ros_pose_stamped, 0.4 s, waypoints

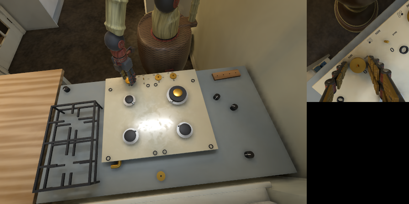R 285 -277 67, 0 0 -100, 69 72 1, 53. Base. Camera 781 -193 747, -42 5 -91, 18 98 -4
pose: {position: {x: 0.2850, y: -0.2771, z: 0.0672}, orientation: {x: 0.374, y: 0.928, z: 0.002, w: 0.001}}
gripper: {position: 0.0531}
base: {forward: 0.0000, left: 0.0000, turn_left: 0.000}

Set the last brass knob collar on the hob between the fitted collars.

pose: {position: {x: 0.3163, y: -0.2728, z: 0.1172}, orientation: {x: 0.373, y: 0.928, z: 0.002, w: 0.002}}
gripper: {position: 0.0581}
base: {forward: 0.0004, left: 0.0000, turn_left: 0.000}
